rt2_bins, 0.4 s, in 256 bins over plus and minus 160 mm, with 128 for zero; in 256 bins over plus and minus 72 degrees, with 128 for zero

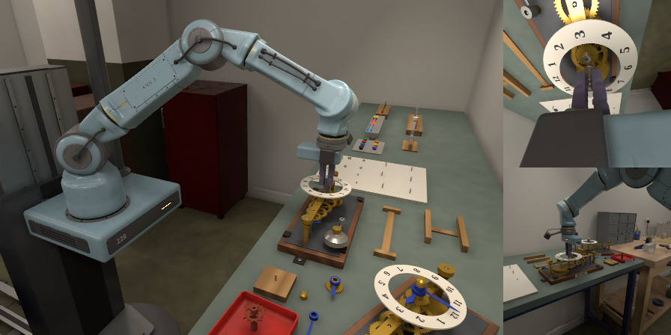R 648 196 106, 0 -1 -100, -100 1 0, 7. Base. Camera 781 -530 461, -39 83 -41, 91 42 0

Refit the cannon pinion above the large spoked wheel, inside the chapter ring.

0 128 128 129 128 128 128 177 128 128 128
